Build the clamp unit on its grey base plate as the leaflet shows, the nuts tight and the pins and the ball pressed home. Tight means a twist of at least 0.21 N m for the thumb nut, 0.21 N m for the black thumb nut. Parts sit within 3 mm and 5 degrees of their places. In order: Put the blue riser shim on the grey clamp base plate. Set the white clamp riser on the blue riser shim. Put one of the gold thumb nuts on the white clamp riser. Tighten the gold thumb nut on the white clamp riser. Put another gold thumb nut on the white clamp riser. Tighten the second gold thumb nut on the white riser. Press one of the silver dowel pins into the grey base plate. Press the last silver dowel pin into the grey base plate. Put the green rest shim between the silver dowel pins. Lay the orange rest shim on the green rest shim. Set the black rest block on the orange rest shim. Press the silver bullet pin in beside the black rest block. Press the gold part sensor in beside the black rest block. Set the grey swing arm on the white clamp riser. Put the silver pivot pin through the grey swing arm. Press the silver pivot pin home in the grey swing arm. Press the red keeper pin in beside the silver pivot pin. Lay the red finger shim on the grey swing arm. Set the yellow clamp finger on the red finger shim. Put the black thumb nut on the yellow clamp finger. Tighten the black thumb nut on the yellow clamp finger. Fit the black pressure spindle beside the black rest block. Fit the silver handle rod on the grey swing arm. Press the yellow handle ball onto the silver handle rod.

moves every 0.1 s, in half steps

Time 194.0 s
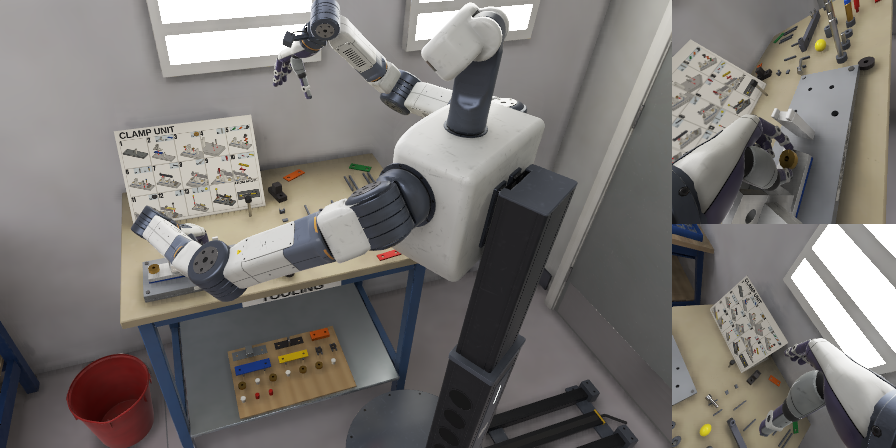C539 R476638562500600500426500567096t515488623i521606624m504606625r487607622l472604602e550645572 L410739504501600501456502410009t505471625i525438626m507456569r490458562l478460556e448673426

hold
Lt503483497i498516495
Lt496499500i503502500
Lt495501500i505499500
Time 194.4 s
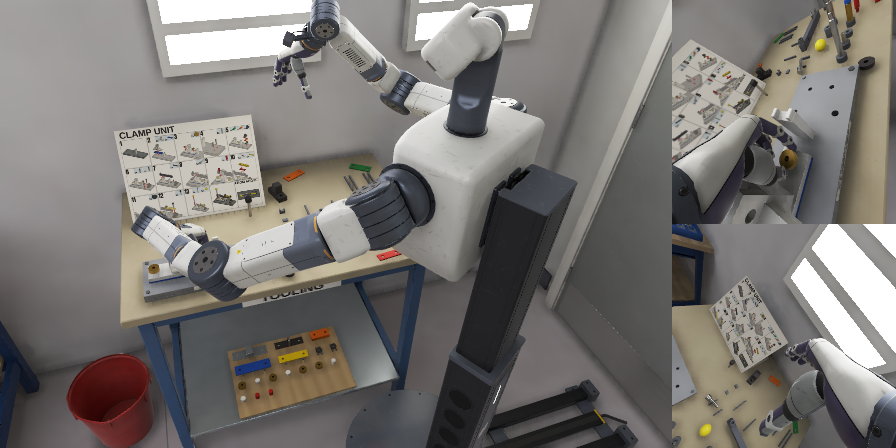C539 R475638562500600500426500567096t515488623i521606624m504606625r487607622l472604602e550645572 L410739504502600501456502410004t500467624i530441626m507456569r490458562l478460556e448673426

Lt497503500i502497500
Lt504507500i496494500
Lt512509500i488492500
Lt517508500i484493500
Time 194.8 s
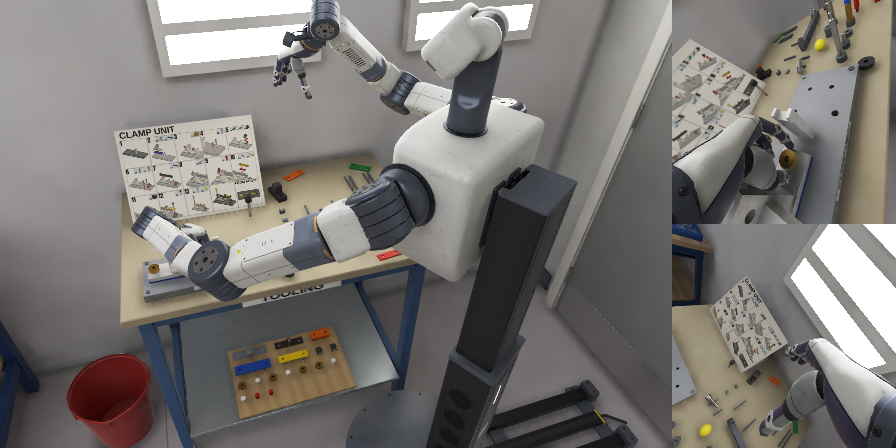C539 R475638562500600500426500567096t515488623i521606624m504606625r487607622l472604602e550645572 L410739504502600501456502410013t503474625i527435626m507456569r490458562l478460556e448673426

Lt514503499i488497499
Lt508496499i495505499
Lt503488498i500512498
Lt501484497i502515497
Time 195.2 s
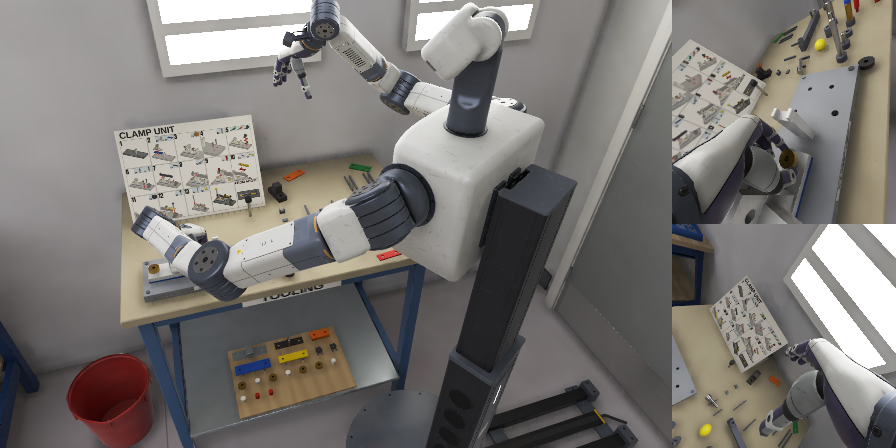C539 R475638562500600500426500567096t515488623i521606624m504606625r487607622l472604602e550645572 L410739504502600501456502410014t516474624i515435626m507456569r490458562l478460556e448673426

Lt498486497i502514496
Lt497486497i502514496
Lt497486497i503514496
Lt496485497i504515496
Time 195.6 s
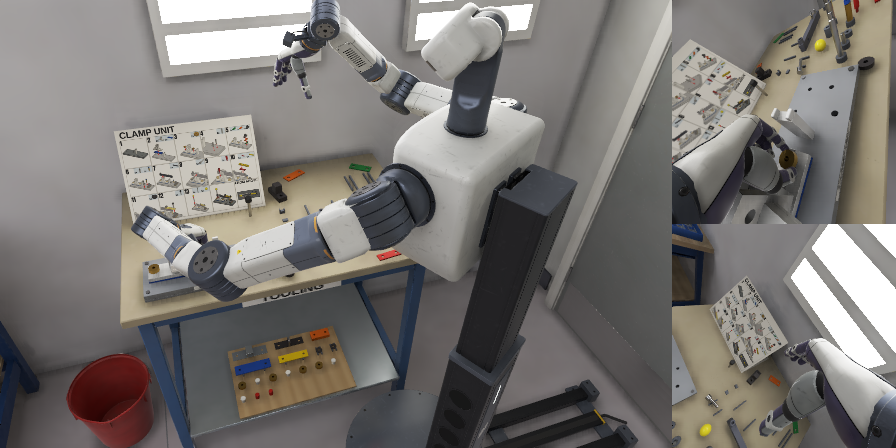C539 R476638562500600500426500567096t515488623i521606624m504606625r487607622l472604602e550645572 L410739504502600501456502410013t514474624i517435626m507456569r490458562l478460556e448673426

Lt496484497i505515496
Lt496483497i504516496
Lt498482497i503516496
Lt500481497i501517495
